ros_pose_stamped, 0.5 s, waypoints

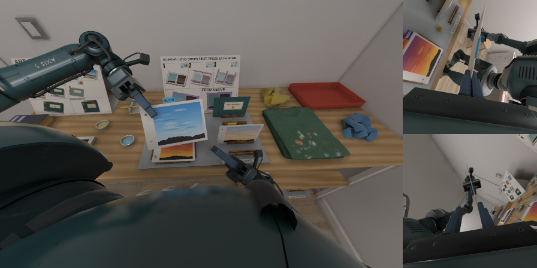R 333 70 179, 3 84 53, 59 42 -69, 36. L 325 275 276, -19 -73 -65, -62 -42 66, 2. Base. Head 22 50. Camera 100 29 538, 60 24 -77, 38 -93 0
right_pose: {position: {x: 0.3327, y: 0.0696, z: 0.1788}, orientation: {x: -0.462, y: -0.138, z: -0.277, w: 0.831}}
right_gripper: {position: 0.0361}
left_pose: {position: {x: 0.3255, y: 0.2750, z: 0.2756}, orientation: {x: 0.841, y: -0.342, z: 0.055, w: 0.414}}
left_gripper: {position: 0.0017}
base: {forward: 0.0000, left: 0.0000, turn_left: 0.000}
head: {pan: 0.385, tilt: 0.872}

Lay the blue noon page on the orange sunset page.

right_pose: {position: {x: 0.3330, y: 0.0695, z: 0.1787}, orientation: {x: -0.462, y: -0.138, z: -0.277, w: 0.831}}
left_pose: {position: {x: 0.3052, y: 0.2705, z: 0.2765}, orientation: {x: 0.838, y: -0.326, z: 0.045, w: 0.435}}
left_gripper: {position: 0.0000}
base: {forward: -0.0002, left: -0.0002, turn_left: 0.000}
head: {pan: 0.384, tilt: 0.871}
